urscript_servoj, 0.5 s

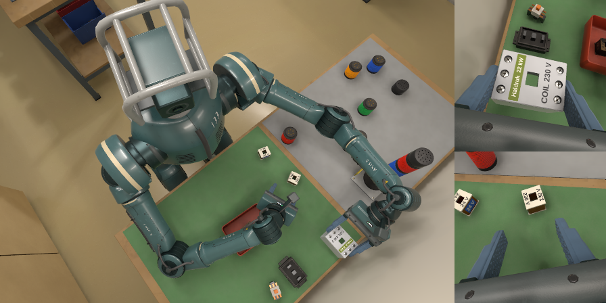R joints 63 11 -59 95 -90 79 -35, 391 119 74, -23 67 -71, 95 32 0, 62. L joints 77 28 -48 58 -78 92 -62, 599 135 142, 0 -72 -70, -100 0 -1, 76. Torso joints 261. Base. Camera 409 -117 1006, -25 19 -95, 64 77 -2
servoj([1.0963, 0.1967, -1.0254, 1.6608, -1.5784, 1.3712, -0.6168]) # right
rq_move(111) # right
servoj([1.3434, 0.4904, -0.8450, 1.0085, -1.3594, 1.6070, -1.0749]) # left
rq_move(79) # left
set_torso([0.261])
set_base([0.000, 0.000, 0.0000])

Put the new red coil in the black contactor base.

servoj([1.1406, 0.0371, -1.0663, 1.4784, -1.5621, 1.3757, -0.7173]) # right
servoj([1.3431, 0.4911, -0.8440, 1.0088, -1.3582, 1.6071, -1.0753]) # left
rq_move(102) # left
